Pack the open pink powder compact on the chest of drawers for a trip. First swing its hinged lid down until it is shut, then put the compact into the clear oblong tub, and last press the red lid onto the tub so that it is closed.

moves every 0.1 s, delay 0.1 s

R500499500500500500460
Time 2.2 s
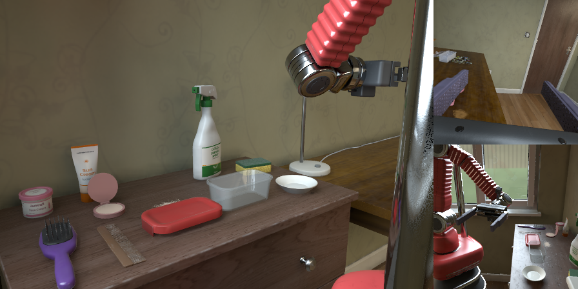C513 R608511454592507539539496408128

R496500500500501501460
R491502499501502503460
R480506498502503507500
R467509498504505511460
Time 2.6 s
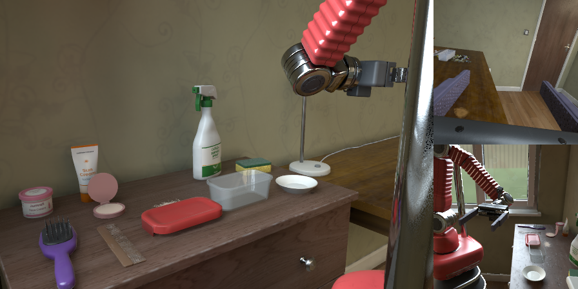C513 R606512454592510537538498407118

R457512498505508514460
R452514498506509516460
R450514498506509517460
R448514498506509518460
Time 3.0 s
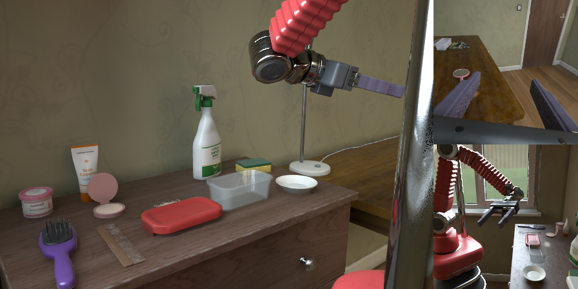C513 R588517453592527529527512404082

R448515498505509518460
R448516498505509517460
R448515498506509517460
R447515498506509518460
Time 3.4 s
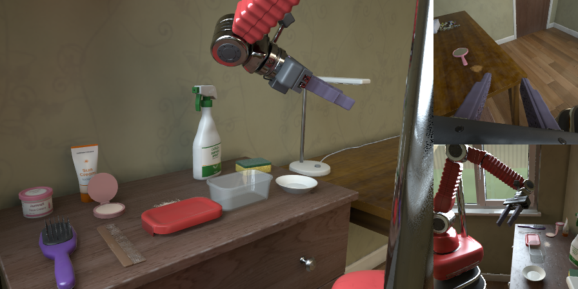C513 R566524452586547520510523403046

R447515499506509518460
R446515499506509518467
R446515499506509518500
R446514499506509518500
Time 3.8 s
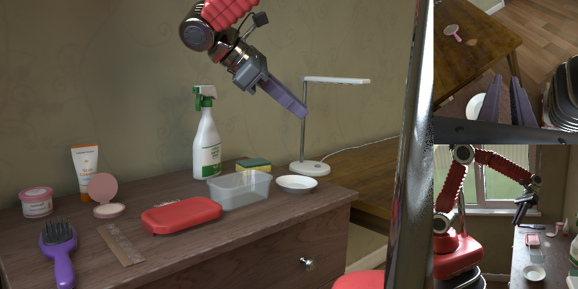C513 R543530451574566514490532406010

R446514500506509517500
R445514500506509518500
R445514500506509518500
R446513500506509518500
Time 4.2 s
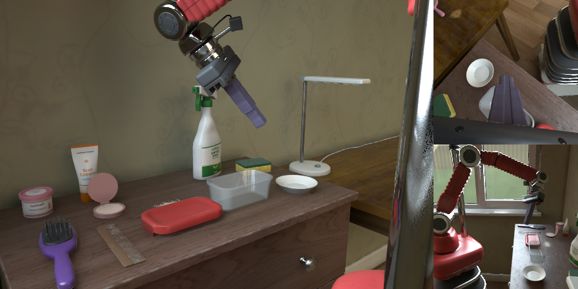C513 R521537451558581512470534411000

R445514500506509518500
R445513500506509518500
R445513501506509518500
R444512501506509518500
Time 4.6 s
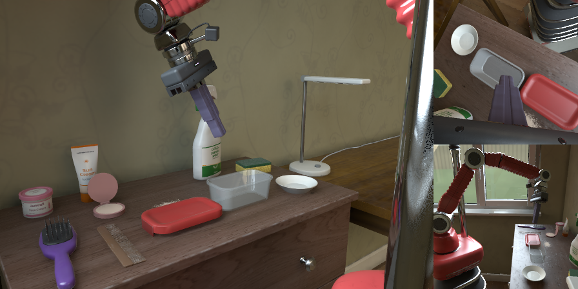C513 R498542451538592513451531419000

R444512501506509518500
R445512502506509518500
R445512502507509518500
R444512502507509518500
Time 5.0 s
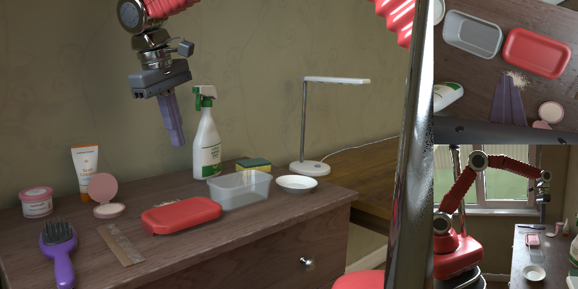C513 R475547451516597517434523429000

R444511502506509518500
R444510502506508519500
R447510502506508518500
R451508502506508516500
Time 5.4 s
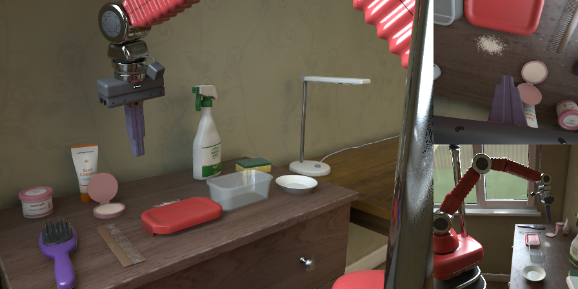C513 R451552451495597524421511439000

R461507502505507513500
R473504502504504510500
R486502502502502506500
R495500501
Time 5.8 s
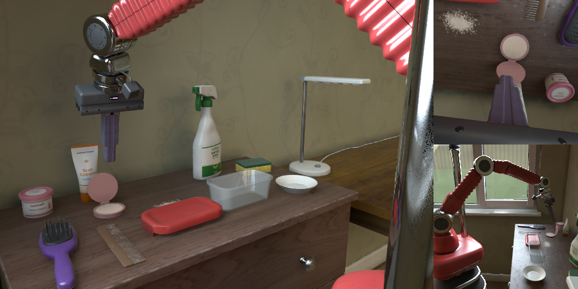C513 R437555451481593530416501446000

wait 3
R500499500
hold
R500498500
hold
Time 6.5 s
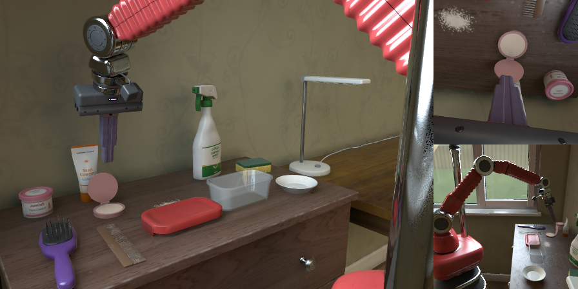C513 R436555451480593531415500447000

hold
hold
R497502505
R494505512
R490511521
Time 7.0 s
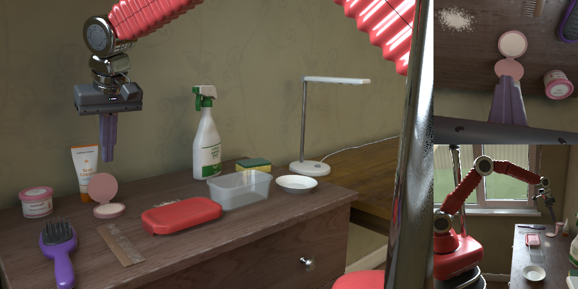C513 R436555452480593531415500447000

R486514527501501500500
R487520524
R491521516
R498517505
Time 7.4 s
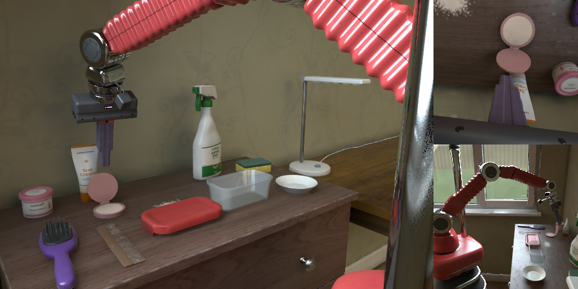C513 R431562461481593531415500448000

R503510495
R509504484
R513503477
R514505475
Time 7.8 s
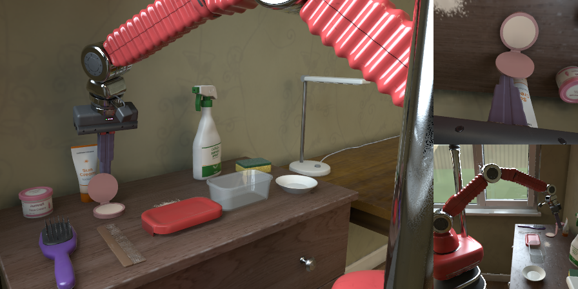C513 R432567460481593531415500448000

R512509476
R509514477
R506518479
R504520483
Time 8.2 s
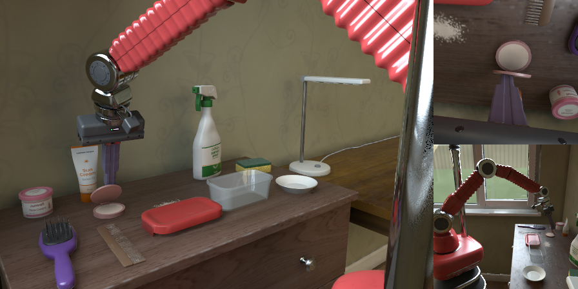C513 R437571450481593532415500447000

R503520487
R501518492
R501516497
R500515499
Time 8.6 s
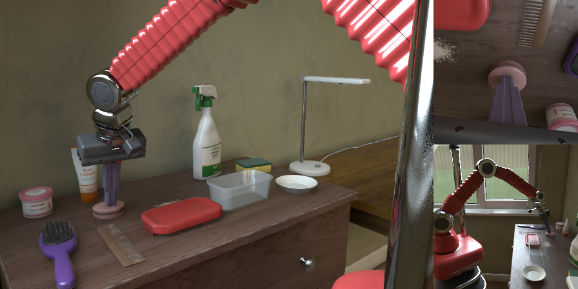C513 R438580445481593532415500448000

R501517500
hold
R502517500
hold
R502517500
R502516500
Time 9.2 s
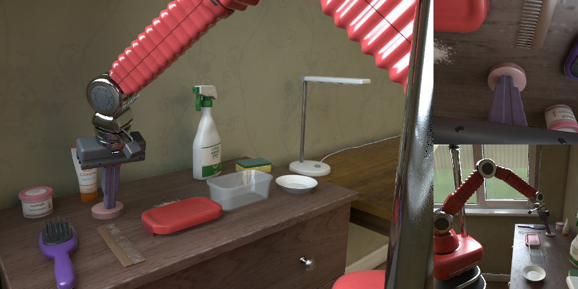C513 R437580445480593532415500447000

R502510500
R502503500
R502496500499501499500
R502489500499502500540
R500487501500506500540
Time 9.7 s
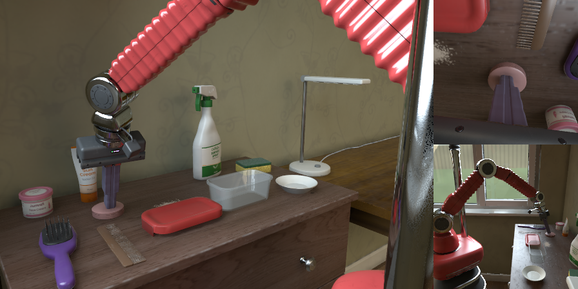C513 R438580445481593531415500448000

R499491501500510500540
R498496501500514500540
R498497501501517500540
R498498501501518500540
